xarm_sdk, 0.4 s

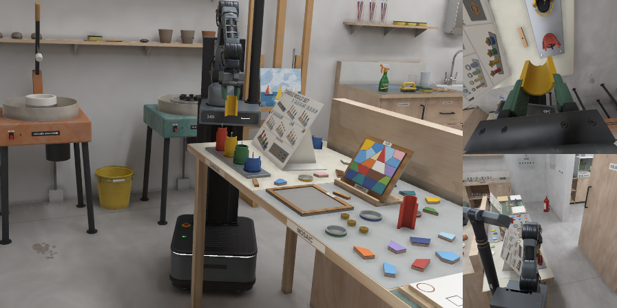R 475 37 1092, -1 1 -100, 35 -94 -1, 43. Base. Camera 2606 -2 1426, -96 3 -27, 1 100 5
arm.set_servo_cartesian([474.6, 37.0, 1091.9, -179.4, 0.6, 20.4])
arm.set_gripper_position(393)
base.move(0.0, 0.0, 0.0)

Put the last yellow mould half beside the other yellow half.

arm.set_servo_cartesian([555.5, 36.8, 1010.1, -179.5, 0.4, 22.5])
arm.set_gripper_position(293)
